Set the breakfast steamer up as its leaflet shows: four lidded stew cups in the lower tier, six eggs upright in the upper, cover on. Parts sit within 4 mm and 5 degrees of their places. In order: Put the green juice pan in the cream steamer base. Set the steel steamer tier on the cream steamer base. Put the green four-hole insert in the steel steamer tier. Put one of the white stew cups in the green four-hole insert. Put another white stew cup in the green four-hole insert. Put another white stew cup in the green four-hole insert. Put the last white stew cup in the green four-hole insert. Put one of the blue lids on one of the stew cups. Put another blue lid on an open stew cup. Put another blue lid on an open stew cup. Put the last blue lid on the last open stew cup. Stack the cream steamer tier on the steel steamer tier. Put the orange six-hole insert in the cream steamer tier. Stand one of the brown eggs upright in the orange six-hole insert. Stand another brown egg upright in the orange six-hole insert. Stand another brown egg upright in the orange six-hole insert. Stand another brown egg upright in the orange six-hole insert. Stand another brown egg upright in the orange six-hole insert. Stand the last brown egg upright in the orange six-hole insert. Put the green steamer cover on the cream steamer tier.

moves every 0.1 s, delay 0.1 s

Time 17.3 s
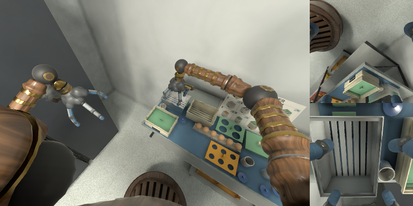C553 R542682407499600499402499480149t500415679i584500679m500584679r416500680e605595325 L405650350527596503425520563195t500610679i610500679m500390679r390500679e344619260

R508510509t500483499i518500499m500518499r482500499
R503507502t500486500i518500499m500517499r483500499
hold
R501499499t500494500i506500500
R501499499t500496499
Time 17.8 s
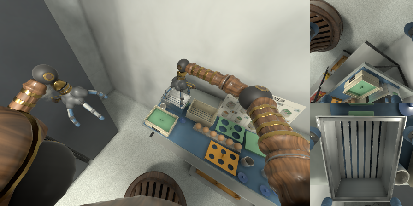C553 R545686411500600499402500480195t500393679i609500679m500609679r391500679e604597325 L405650350527596503425520563195t500610679i610500679m500390679r390500679e344619260

Rt500498499
hold
Rt500496498i504500498m500504498r496500498
Rt500487492i514500493m500514493r486500493
Rt500479485i522500487m500523487r477500487
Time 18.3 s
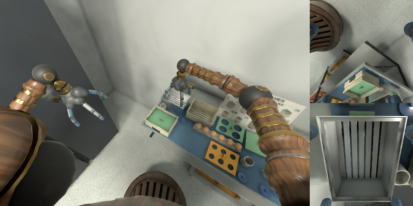C553 R545686411500600500402500480195t500388677i612500678m500612678r388500678e604597325 L405650350527596502425520563195t500610679i610500679m500390679r390500679e344619260

Rt500479483i523500485m500523485r477500485
Rt500486488i516500489m500516489r484500489
hold
hold
hold
R500507498
